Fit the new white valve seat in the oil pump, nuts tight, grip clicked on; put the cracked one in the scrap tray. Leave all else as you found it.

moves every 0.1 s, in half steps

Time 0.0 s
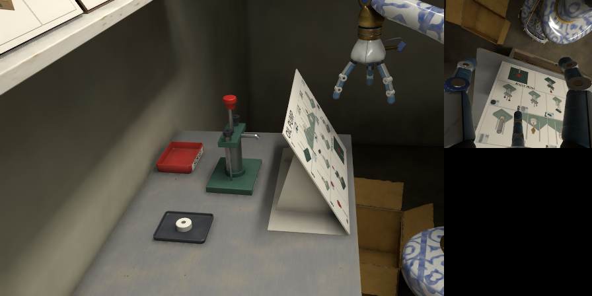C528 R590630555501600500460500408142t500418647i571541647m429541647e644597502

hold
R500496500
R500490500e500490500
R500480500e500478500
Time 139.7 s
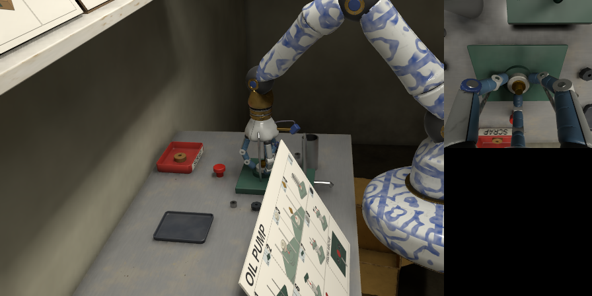C528 R517673538500600500432500427041t500472646i525515646m476514646e569557505

Rt500496500
Rm498501500
hold
hold
R500474500
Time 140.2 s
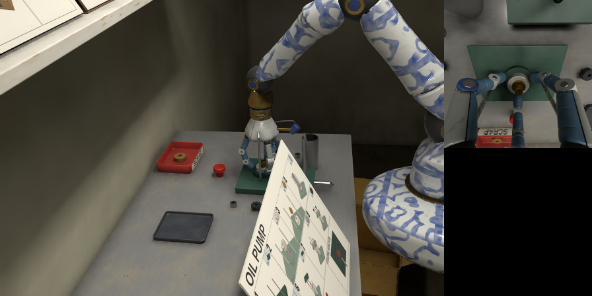C528 R517673538500600500432500427048t500468646i528516646m472516646e569557505

R500444500
R502414500
R508398499
R526394496
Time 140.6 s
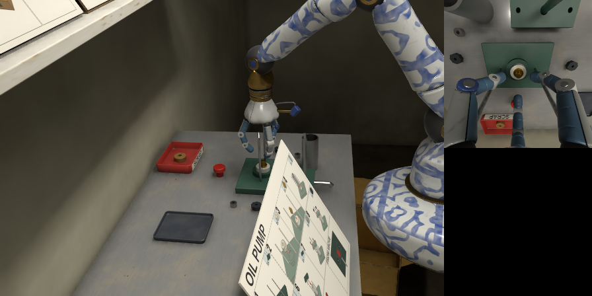C528 R518657538499600500432500427048t500468646i528516646m472516646e577551502

R547402491t500497500i503502500m497502500
R573422489500498498500t500493500i506504500m494504500
R592446493i506503500
R600476515
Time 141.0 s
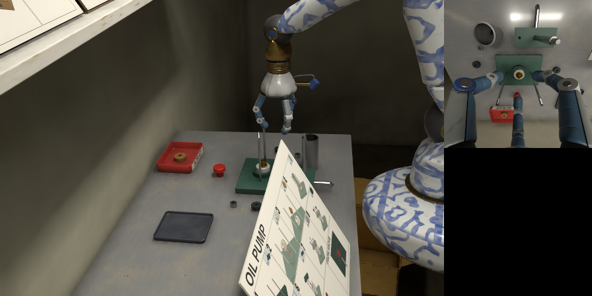C528 R531640536499600500432500427059t500462646i532519647m468519646e594542497

R596506539
R584536556500498498500
R568556562
R542564544
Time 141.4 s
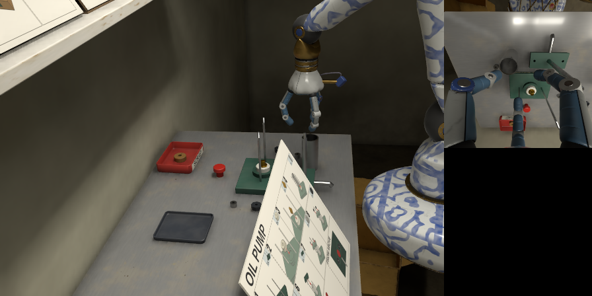C528 R549646546499600500433499426062t500461646i534519647m466520646e600541498

R520560522
R507538505
hold
hold
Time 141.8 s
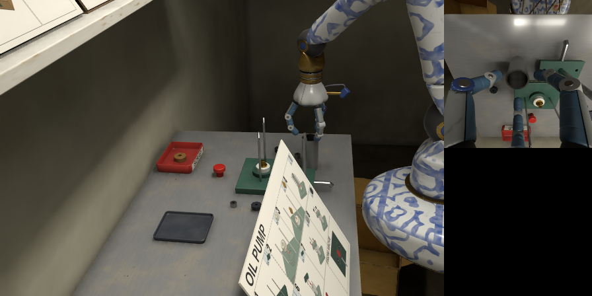C528 R552654549500600500433500426062t500461646i534519647m466520646e596542501

hold
R500518500
R500536500t500502500i497499500m502499500
R498536502t500508500i493496500m507496500
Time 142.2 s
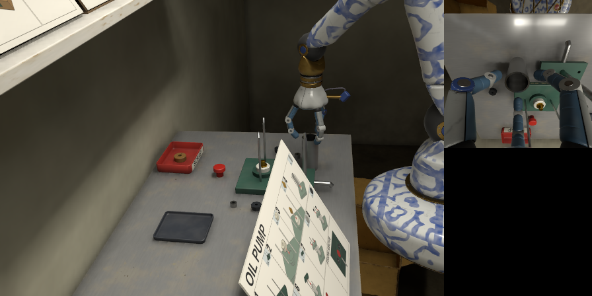C528 R552658548500600500433500426062t500461646i534519647m466520646e594543502

R500526500t500511500i490494500m510494500
R502514500t500508500i494496500m507496500
Rt500505499i492496498m507496498
Rt500511496i485492494m514492494
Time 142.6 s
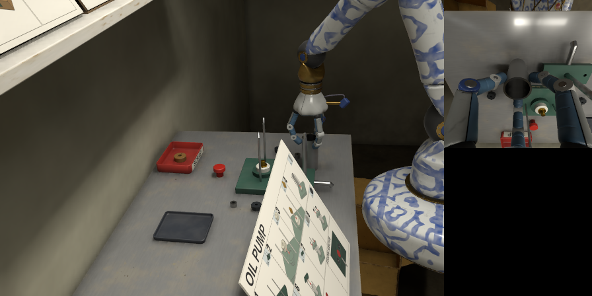C528 R552662549500600500433500426044t500469647i526515647m474515646e592544503

Rt500519492i476486487m523486488
Rt500520492i476486487m523486488
Rt500519492
hold
hold
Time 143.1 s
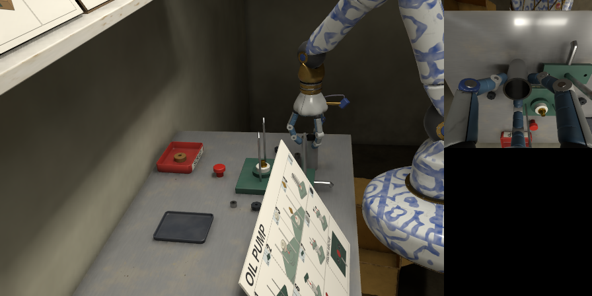C528 R552662549500600500433500426040t500471646i524514645m476514645e592544504

R500472500
R498444500
R492416497
R477402492
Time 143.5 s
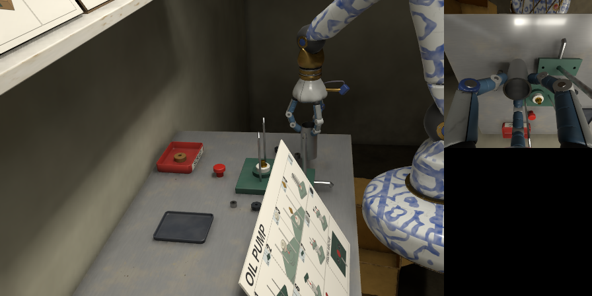C528 R551649548500600500433500426040t500471646i524514645m476514645e597542500

R450412483
R423434475
R405464469
R396486466498500500500
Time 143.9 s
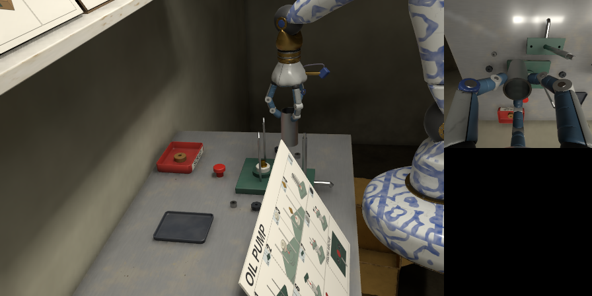C528 R534638543500600500433501426040t500471646i524514645m476514645e596542498

R398500468
R409508471e436524502
R438524480
R467536487i478486488m522486488
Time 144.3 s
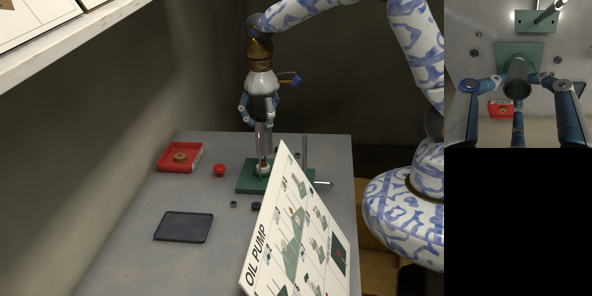C528 R518641538501600500433500426040t500471646i523514645m476514645e583547499

R488528497
hold
hold
hold
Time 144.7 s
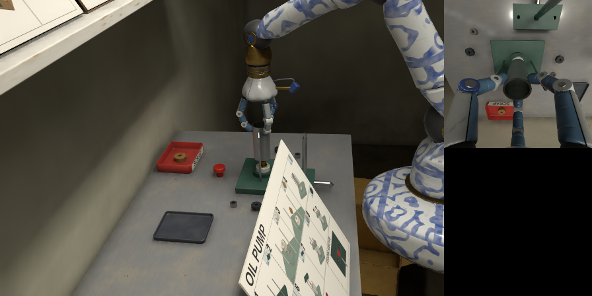C528 R517644538500600500433500426040t500471646i524514645m476514645e581548500

R502522500
R502542500
R502540500
R502524500
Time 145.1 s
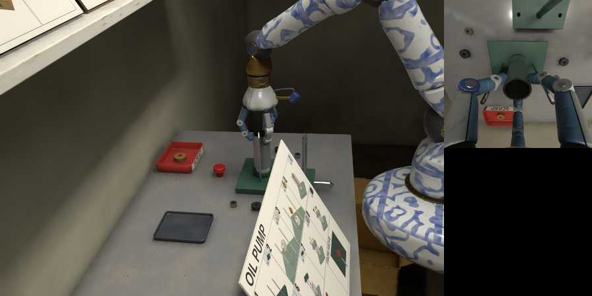C528 R517651538500600500433500426040t500471646i524514645m476514645e578549501

R502510500
hold
R500498500
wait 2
R500504500
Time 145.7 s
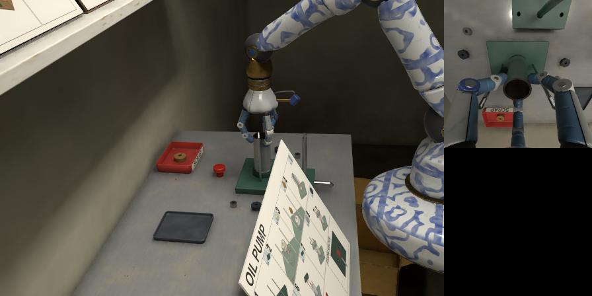C528 R517652538500600500433500426040t500471646i524514645m476514645e578550501

R500508500
R500506500
R502502500t500514494i484489492m517489492
R502502500t500505498i494496498m506496498
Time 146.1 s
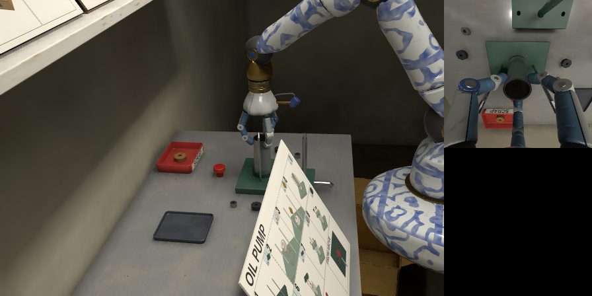C528 R517654538500600500433500426041t500471646i524514645m476514645e577550501

Rt500499500i501500500m499500500
Rt500499500i501501500m499501500
Rt500498500i501501500m499501500
Rt500498500i501501500m498501500
Rt500494500i506503500m495502500
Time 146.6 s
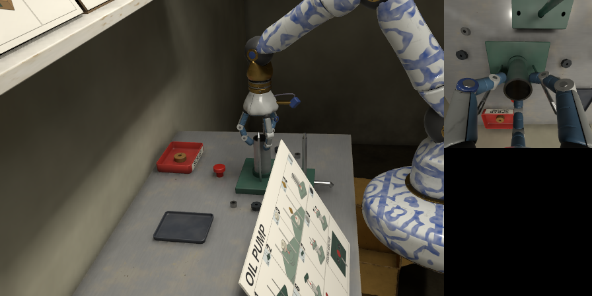C528 R517654538500600500433500426046t500468646i526515646m473516646e577550501

R500500500t500494500i508504500m492503500
R500496500t500495501m494503501
R500476500t500497501i504502501
R502454498
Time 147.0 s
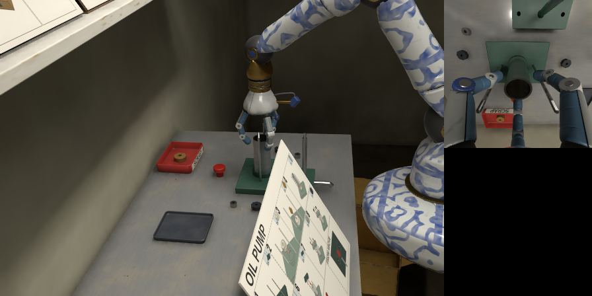C528 R517652538500600500433500426061t500462646i533519646m467519646e578550501

R508438495
R519434486t500503500i497499500m503498500
R542446472t500509500i492496500m508495500
R564462458t500512500i489494500m511494500
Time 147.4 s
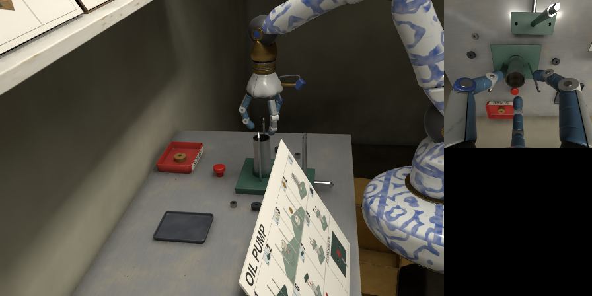C528 R521640535499600500433500426056t500465647i532518647m469518647e587545498

R576470451t500512500i489494500m511494500
R577474446t500503499i496497499m504498499
R575476449t500510497i487492495m513493495
R566482456t500501500i499499500m501499500
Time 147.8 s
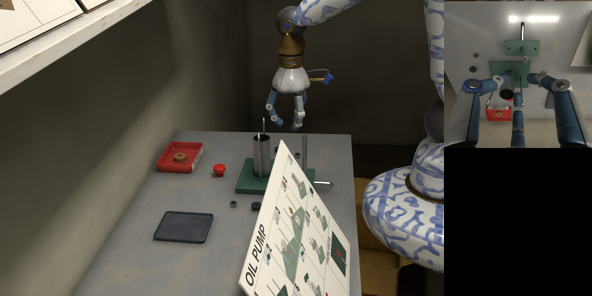C528 R537634524499600500433499426033t500475646i521512646m479512646e605539491

R545502470t500508497i490494496m510494496
R523518484t500498501i503502502m497501502
R507516493t500504499i494497498m506497498
Rt500510496i488493494m512493494
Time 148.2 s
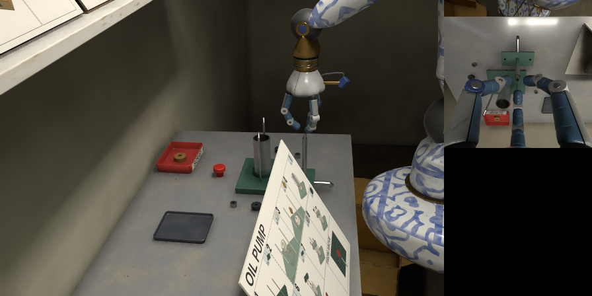C528 R543636520499600500433500426024t500479645i517510645m483509645e611538489

Rt500500501i499500500m501500500
Rt500495502i507504503m493504503
R500506502t500491504
R500528502m493504503
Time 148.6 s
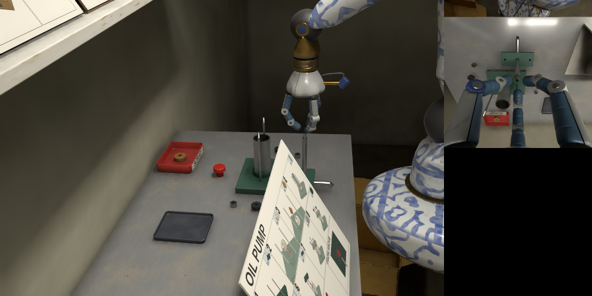C528 R543636520500600500433500426025t500478646i517510645m483510645e611538489

R500552502
R500570500
R500574500t500503500i498499500m502499500
R500558500t500505500i497498500m504498500
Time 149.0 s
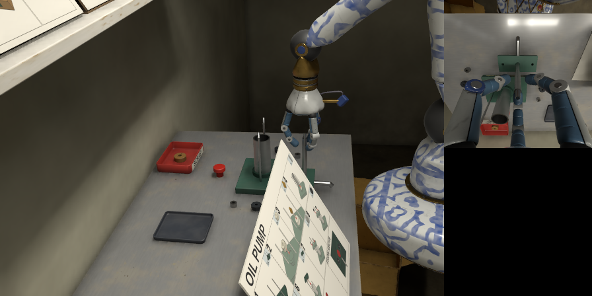C528 R543649520500600500433500426029t500477647i520511646m481511646e603540491

R500538500t500505500i496498500
Rt500505500i496498500m504498500
R500504500t500505500i496498500m504498500
Rt500505500i496498500m504498500
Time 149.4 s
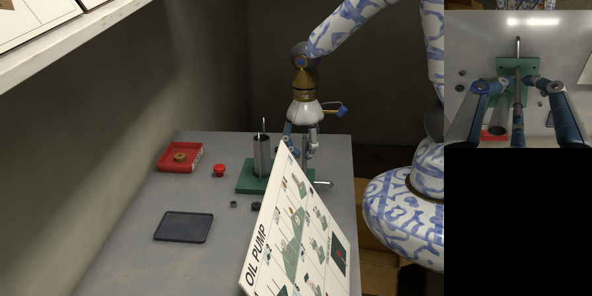C528 R543654520500600500433500426018t500484647i515509646m485509646e600540492

Rt500505500i496498500m504497500
Rt500505500i496498500m504497500
Rt500502500i496497500m504497500
Rt500500499i496497500
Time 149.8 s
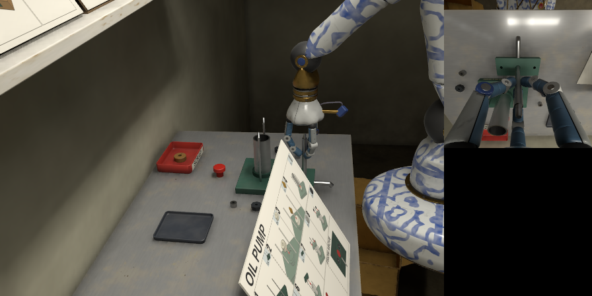C528 R543654520500600500433500426010t500488647i511507647m489506647e600540492

Rt500508496i492495495m509495495
R500496500t500516491i484491488m517490488
R502480500t500518490i481490486m520489485
R502458500t500515492i484491489m517490488
R502434500t500516491i482489488m518489487
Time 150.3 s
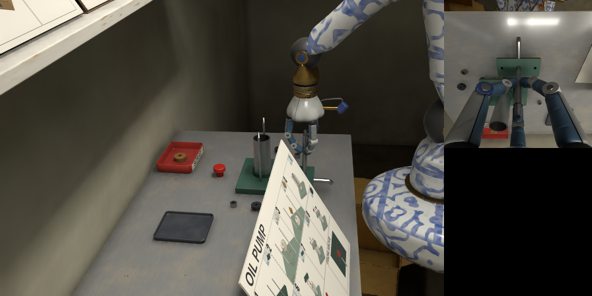C528 R544651520500600500433500426006t500489646i510506646m491505646e603540491

R498414500t500518490i480488486m520488485
R496400502t500518489i479487484m521487484
R490394505
R479394514
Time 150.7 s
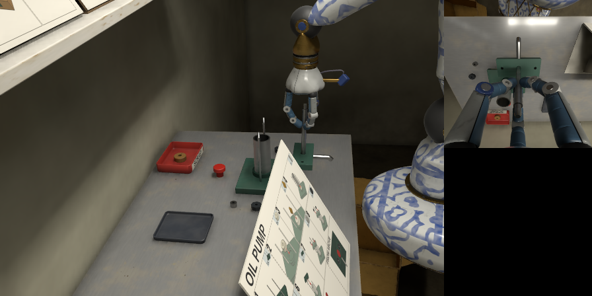C528 R543631520499600500433500426006t500490646i510506646m491505646e612538489

R462402522
R445414533
R432430541
R422446546500498500500
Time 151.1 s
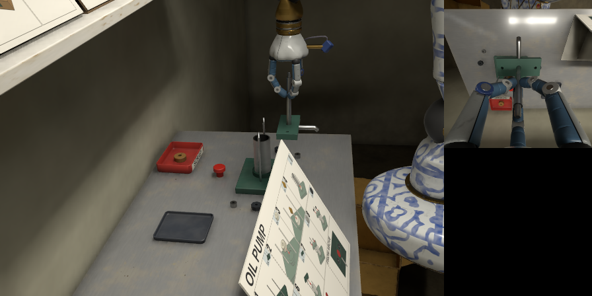C528 R532613527500600500433500426006t500490646i510506646m491505646e605539491

R418456548
R424464545
R434474541
R449492531
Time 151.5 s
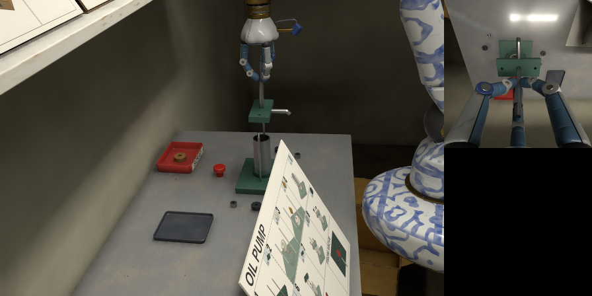C528 R516606536501600500433500426006t500490646i510506646m491505646e588545498

R462510522
R477526512
R490532505
R498520502
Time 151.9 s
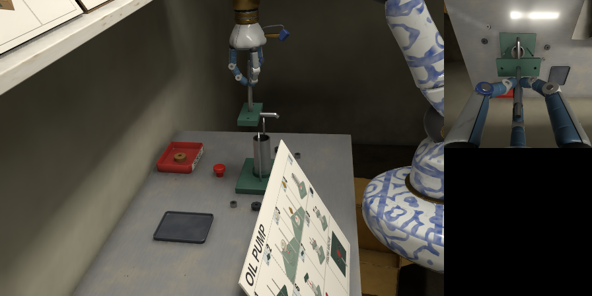C528 R511611540500600500433500426006t500490646i510506646m491505646e582548500

R502504500
hold
hold
R500496500
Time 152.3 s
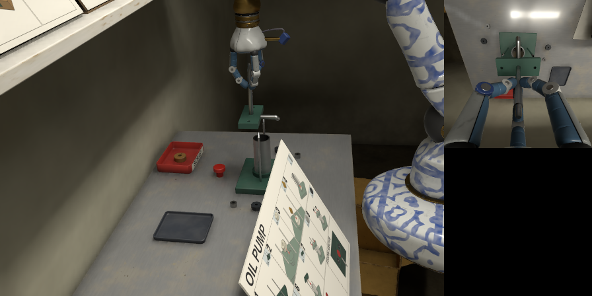C528 R511612540500600500433500426006t500490646i510506646m491505646e582547500

hold
hold
hold
hold
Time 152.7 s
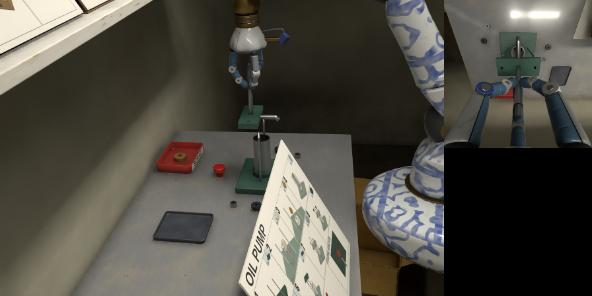C528 R511612540500600500433500426006t500490646i510506646m491505646e582547500

hold
R514498499500502500500
R528498495500504500500
R536498495500506500500
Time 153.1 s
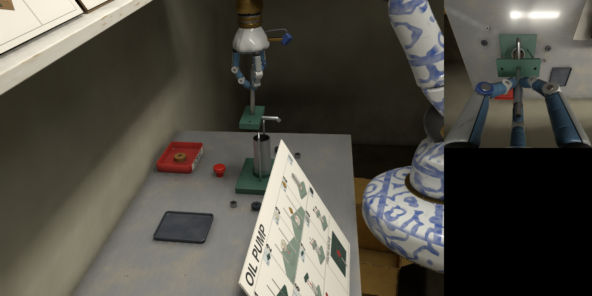C528 R513613539500600500432500427006t500490646i510506646m491505646e584546499

R532500495
R520508498
R508516499
R502518500500502500500
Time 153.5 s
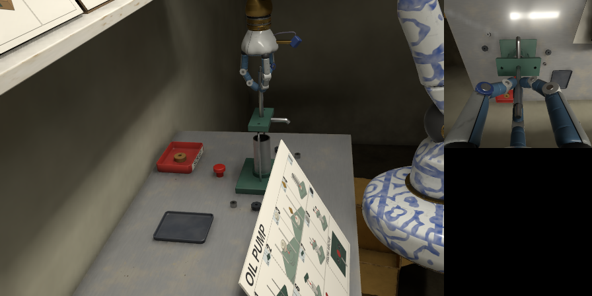C528 R518615539500600500431500428006t500490646i510506646m491505646e588544498

R500518500
R500520500
R500526500
R500524500
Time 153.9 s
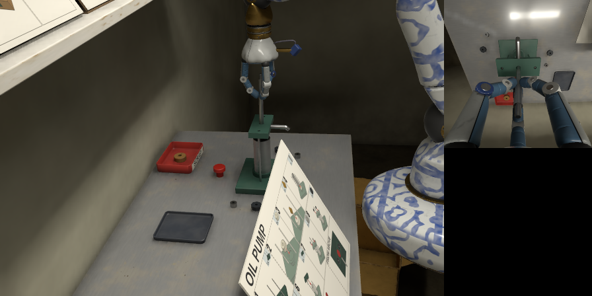C528 R518620539500600500430500428006t500490646i510506646m491505646e588545498

R500518500
R500508500
hold
hold
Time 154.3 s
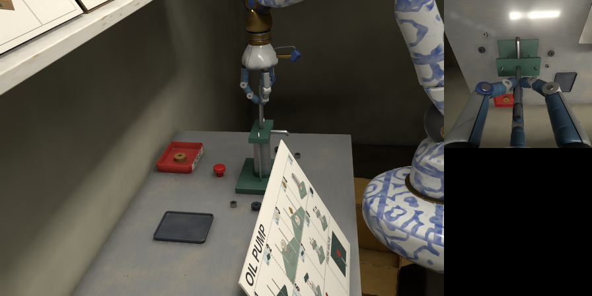C528 R517623539500600500430500428006t500490646i510506646m491505646e587545498

R500516498
R498538498e485506495
R498556498
R498558498
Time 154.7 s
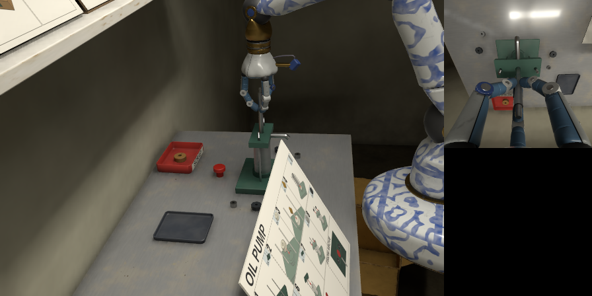C528 R517630538500600500430500428006t500490646i510506645m491505646e585546498

R500554498
R500540498
R500520500500500500500
R500508500t500513493i484490489m516489489
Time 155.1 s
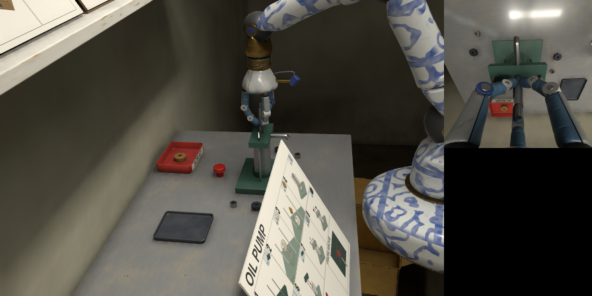C528 R517639538500600500430500428006t500490646i510506645m491505646e582547499

R500502500t500505498i494496497m506496497
R500502500t500499500i501500500m499500500
Rt500499500i501501500m499501500
Rt500498500i501501500m499501500
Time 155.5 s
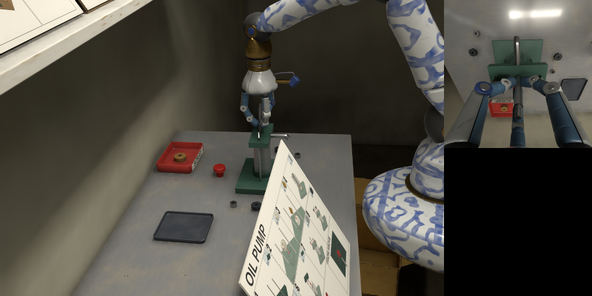C528 R517640538500600500430500428010t500488646i512507646m489506646e582547499

Rt500498500i502501500m498501500
Rt500494500i505503500m495503500
Rt500491500i509505500m492505500
Rt500492500i507504500
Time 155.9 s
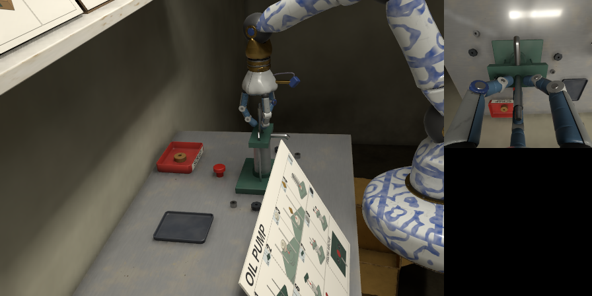C528 R517640538500600500430500428023t500480646i517510646m484509646e582547499

hold
R500494500
R500474500
R500446500
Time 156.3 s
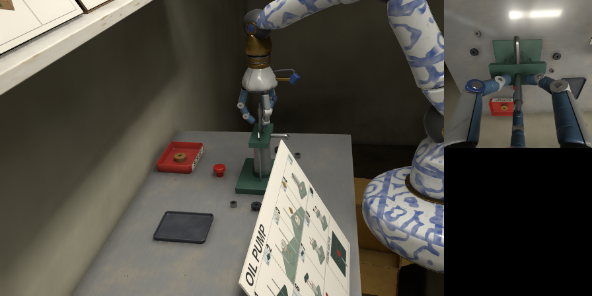C528 R517636538500600500430500428030t500477646i520512646m480511646e583547499

R502418500
R502404500
R507420505500498498500
R515448515500494498500t500499500m499501500
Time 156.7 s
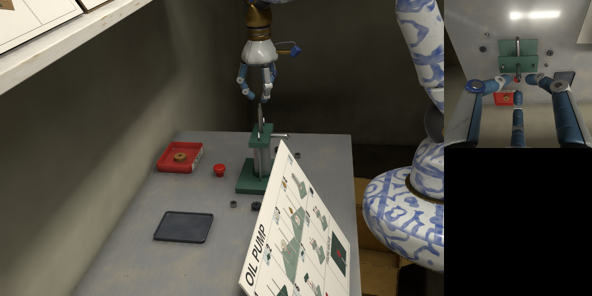C528 R518619539500600500431500428030t500477646i520512646m480511646e587545498

R531492533500490500500
R549526550500486500500
R560548559500482500500t500499500
R564556564500480500500
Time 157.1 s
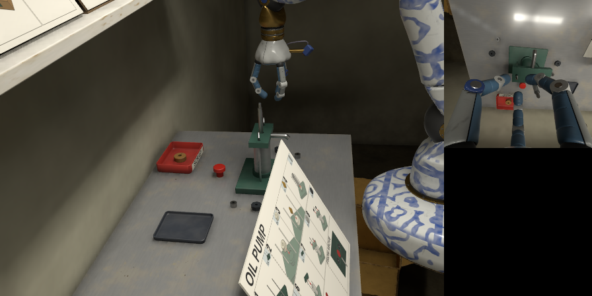C528 R528625549500600500440499420031t500476646i520512646m479512646e591544500

R566562564500480500500
R564568562502482500500
R557576555502484500500
R547586546502486500500
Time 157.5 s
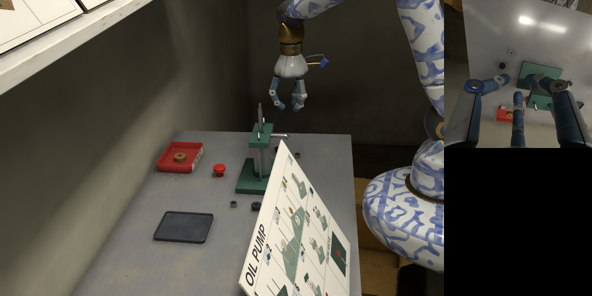C528 R541640561499600499450499413032t500476646i520512646m479512646e591545505

R533598533502490500500
R522604522502494500500
R513608511
R504606504
